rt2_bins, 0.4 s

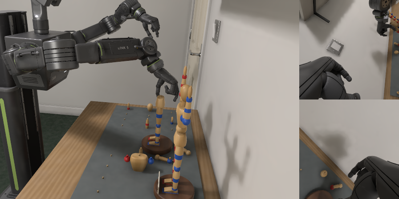R 644 -194 194, -1 -14 -99, 100 3 -1, 32, tips 12 9 104, 12 69 105, 6 37 62, -8 34 56, -18 33 50. L 542 168 371, 42 1 -91, -72 61 -33, 17, tips 13 -19 104, 12 -60 105, 6 -37 62, -8 -33 55, -18 -33 50. Base. Camera 672 -1070 538, -10 92 -38, 99 13 6

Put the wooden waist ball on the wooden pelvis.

0 161 137 67 117 127 119 154 128 128 128 128 128 128 128 128 128 128 128 128 128 128 128 128 128 128 128 128 128 201 128 128 128 128 128 128 128 128 128 128 128 128 128 128 128 128 128 128
